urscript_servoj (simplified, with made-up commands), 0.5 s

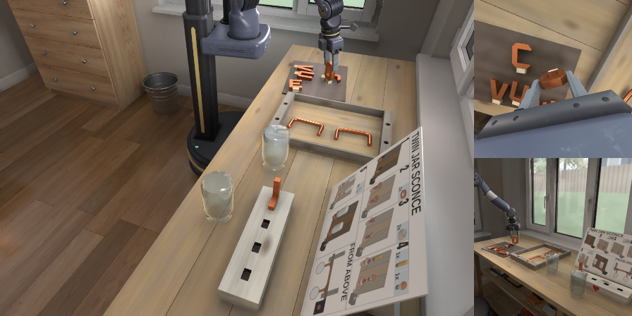R joints 35 42 87 12 44 107, 479 -255 124, 18 5 -98, 48 -87 4, 53. Torso joints 497. Base. Camera 411 -1521 695, -19 73 -66, 97 24 -1
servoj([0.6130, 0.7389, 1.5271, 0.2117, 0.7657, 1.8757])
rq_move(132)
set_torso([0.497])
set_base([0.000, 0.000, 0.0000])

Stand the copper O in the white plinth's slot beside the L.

servoj([0.7135, 0.6002, 1.5667, 0.2356, 0.5768, 1.9119])
rq_move(153)
set_base([0.000, 0.000, 0.0001])
